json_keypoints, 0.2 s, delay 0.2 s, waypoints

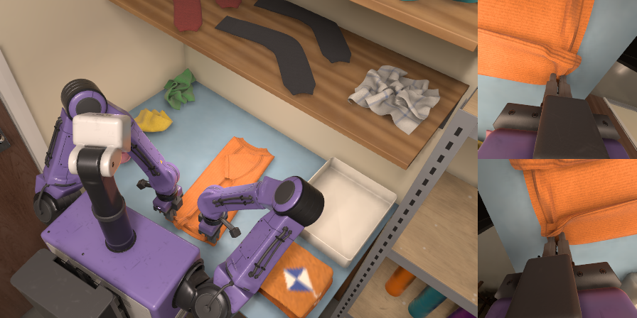R 322 -70 17, 0 1 -100, 100 1 0, 8. L 317 96 16, 0 0 -100, -100 -1 0, 7. Base. Camera -226 -435 1189, 57 30 -76, 51 -86 4
{"right": {"points": [322.1, -70.9, 136.7, 307.8, -70.3, 16.7, 336.0, -70.0, 16.7]}, "left": {"points": [316.8, 97.0, 136.5, 303.2, 96.2, 16.5, 330.4, 96.6, 16.5]}, "base": [0.0, 0.0, 0.000]}

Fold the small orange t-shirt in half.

{"right": {"points": [324.7, -69.9, 133.6, 310.9, -70.7, 13.6, 337.9, -70.4, 13.5]}, "left": {"points": [318.1, 97.0, 133.5, 306.3, 96.5, 13.4, 331.5, 96.8, 13.6]}, "base": [-0.1, 0.0, 0.001]}
